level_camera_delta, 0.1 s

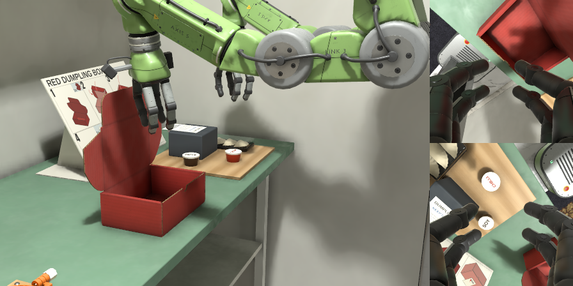R 53 274 1500, -1 100 0, 49 0 -87, 54, tips 18 -35 147, 18 35 147, -18 35 147, -18 -35 147. L -114 255 1078, 11 98 14, -41 -8 91, 30, tips 18 23 146, 18 -23 147, -18 -23 147, -18 23 147. Base. Camera 489, 0 27 96, 100 -1 0

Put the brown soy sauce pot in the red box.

R494504504500500499501t500500501i500501500m500501500r500499500 L494505504500500499499t500500500i500500500m500500500r500500500 B501500499
